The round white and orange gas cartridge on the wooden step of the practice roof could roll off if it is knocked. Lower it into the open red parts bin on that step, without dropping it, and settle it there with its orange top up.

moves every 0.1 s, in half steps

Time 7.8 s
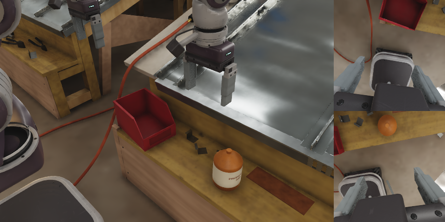C536 R515594389499600500570501429094e462501365 L434587459499600500570501429094e383492430

R498498500 L498498500
R501510504500504498500 L490498508
R508532510503508494500 L475498524
R516558515505510493500 L458500541
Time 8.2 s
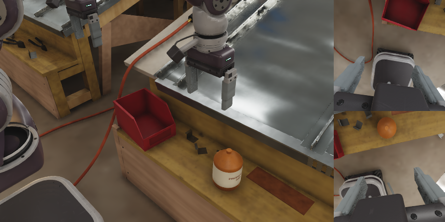C536 R517599390501600501567500426094e463502365 L430587462499600500570501428094e382492430

R523578518505510493500 L443500557
R526588523505510493500 L435498565
R526594523505512493500 L433498567
R524594523505512493500 L433498567
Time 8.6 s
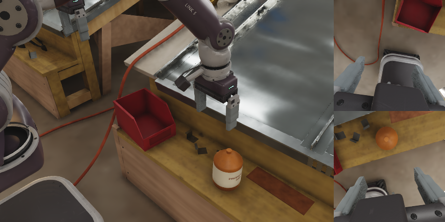C536 R522618395505600504561500421094e472513370 L417587476500600500570500428094e376491435

R524594523505512493500 L433498567
R526592523506512491500 L438500562
R527594521506512491500 L443500555
R525588521506512491500 L456498543
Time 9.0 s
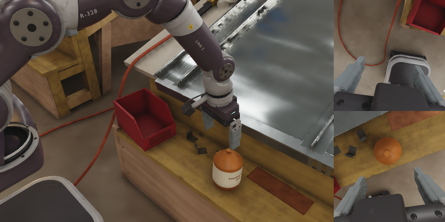C536 R527636399510599506554500416094e479528375 L406587487500600499570500428094e372492440

R521576518506510491500 L468498531
R518556515505510493500 L480498519502500500500
R514540511505512493500
R509522506503508492500
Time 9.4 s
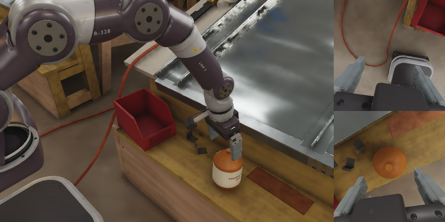C536 R532650403516598508546500411094e483540377 L401587492500600500570500428094e370492442

hold
R500500500
hold
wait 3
R498496498
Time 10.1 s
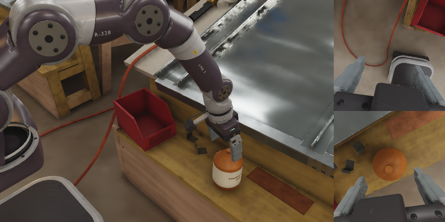C536 R532651403517598509546500411094e483541378 L401587491499600500570500428094e370492442

L498496498
R498496500500502500500
hold
hold
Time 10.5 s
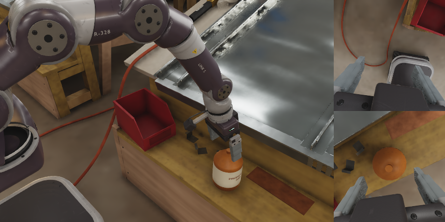C536 R532650403517598508545500411094e483541378 L401587491499600500570501428094e370492442

R504512501
R508524501
R509532504
R508534503
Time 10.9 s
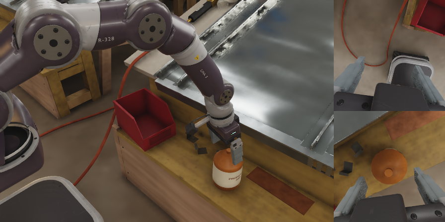C536 R533655404517598508545500411094e484546378 L401587491499600500570500428094e370492442

R508536503 L498500500
R508536503
R506536503
R506536503
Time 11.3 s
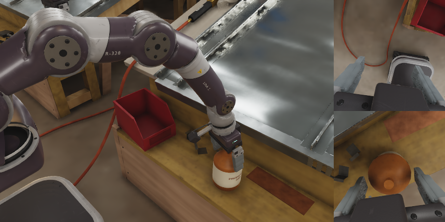C536 R535662404517598508545500411094e485554379 L401587491499600500570500428094e370492442

R506536503
R506536503
R504530503
R502522500
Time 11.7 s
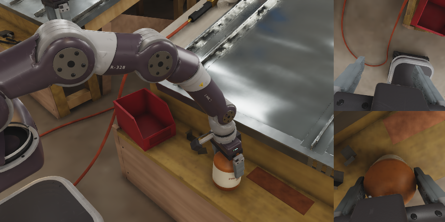C536 R536671405517598508545500411094e486563379 L401587491499600500570500428094e370492442

R500510500
hold
hold
hold
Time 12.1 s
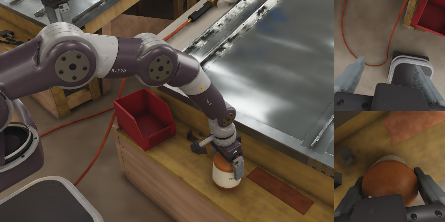C536 R536673405517598508545500411094e486564379 L401587491499600500570500428094e370492442

R500498500500500500460
R500498500500500500460
R500498500500500500460
R500498500500500500490
R500498500500500500490
R498498500500500500490
R498494500
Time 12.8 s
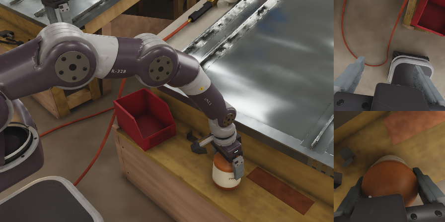C536 R536673405517598509545500411090e486564379 L401587491499600500570500428094e370492442

R496480497
R494458497
R489428494
R485404493500498500500
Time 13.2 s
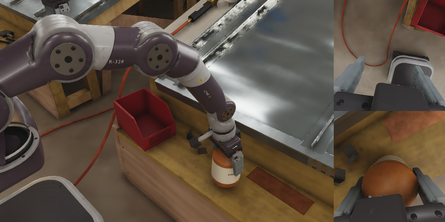C536 R535668405517598509545500411090e485556379 L401587491499600500570501428094e370492442

R481394494
R476394498500498500500
R465402514500494500500
R451414532500488500500
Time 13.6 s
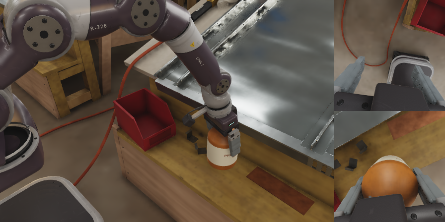C536 R530644405517598509548500412090e480535378 L401587491499600500570501428094e370492442

R439440554500484500500
R432466569500480500500
R429486576500476502500
R428492580500474500500
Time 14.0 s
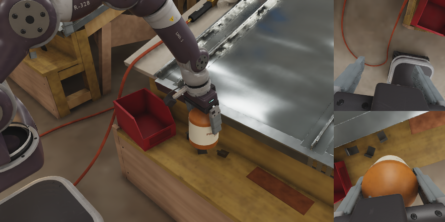C536 R516637418516598511560500420090e471527385 L401587491499600500570501428094e370492442

R428496580502474500500
R428494580502474500500
R428494580500474500500
R426494582500476500500
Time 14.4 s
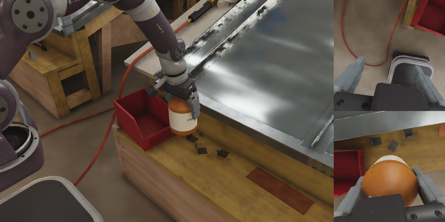C536 R503637433514598514572500431090e463527394 L401587491499600500570501428094e370492442

R426496580502476500500
R428496580502476500500
R428494580502476500500
R428494580500476500500
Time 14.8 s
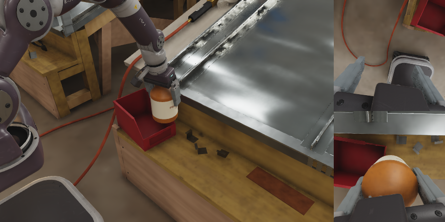C536 R488637450511598515583500444090e454529403 L401587491499600500570501428094e370492442

R428494580500476500500
R429496578502478500500
R434494571502482500500
R442494563502484500500
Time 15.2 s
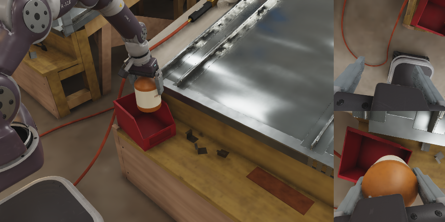C536 R473637466508598517591500459090e446534410 L401587491499600500570500428094e370492442

R457494547502488500500
R470496533502490500500
R485496518
hold
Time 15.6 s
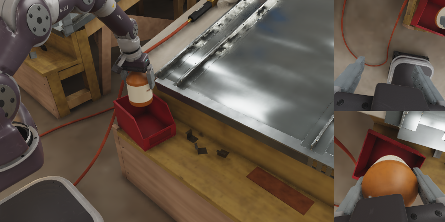C536 R465637475506598518594500466090e442538414 L401587492500600500570500428094e370492442

hold
hold
R500518498
R500544498
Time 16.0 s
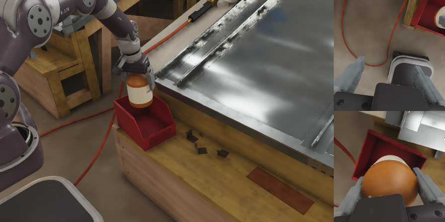C536 R464640476506598518594500466090e442539414 L401587491500600500570500428094e370492442

R500574498
R500590498
R499598496
R498594498
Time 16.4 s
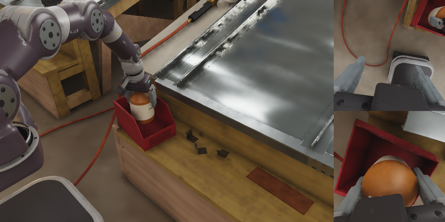C536 R465660476506598518594500466090e443555417 L401587492500600500570500428094e370492442

R498576498
R498558498
R500534498
R500518498
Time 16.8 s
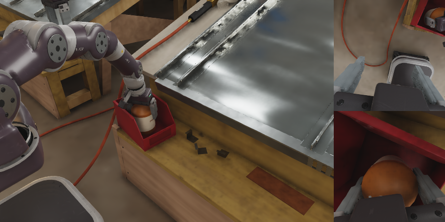C536 R465672476506598518594500466090e444568417 L401587492500600500570500428094e370492442

hold
hold
hold
R498502498500500500510
hold
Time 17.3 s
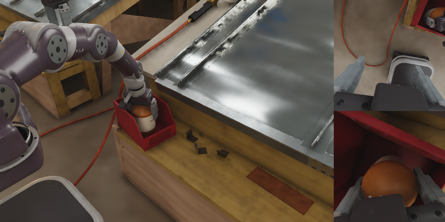C536 R464672476506598518594500466094e443569417 L401587491500600500570500428094e370492442

R500500498
hold
R500490498
R500476498
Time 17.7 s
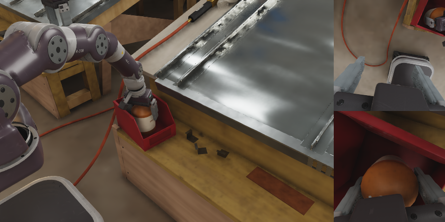C536 R465672476506598518594500466094e444569417 L401587491500600500570500428094e370492442

R500454500
R498434498
R498416500
R500408498
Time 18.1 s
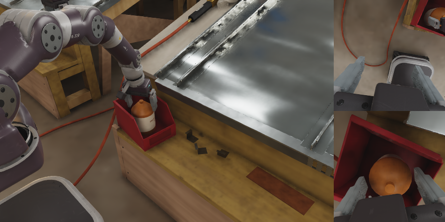C536 R464659476507598519594500466094e443556417 L401587491500600500570500428094e370492442

R500406498
R500410498
R498424498
R500440500
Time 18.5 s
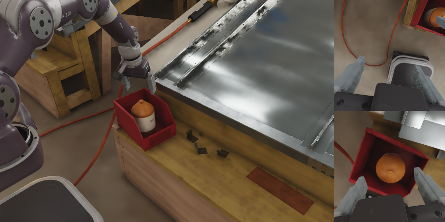C536 R464641476507598519594500466094e443541414 L401587491500600500570500428094e370492442

R500462498
R500482498
hold
hold
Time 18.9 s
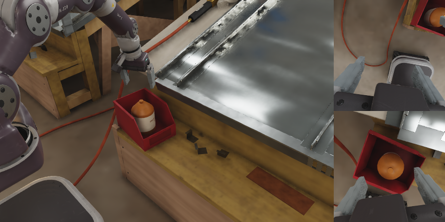C536 R465636476506598518594500466094e442537413 L401587491500600500570500428094e370492442

hold
hold
hold
hold
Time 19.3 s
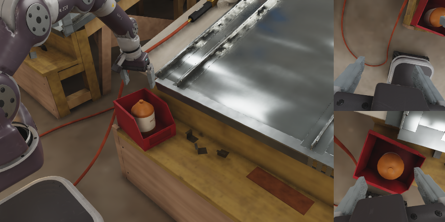C536 R464636476506598518594500466094e442538414 L401587491500600500570500428094e370492442

hold
hold
hold
hold
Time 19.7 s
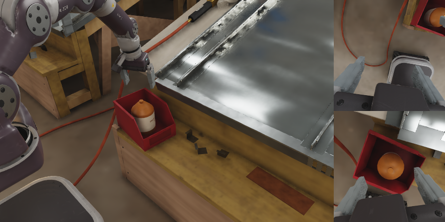C536 R464636476506598518594500466094e442538414 L401587491500600500570500428094e370492442

done
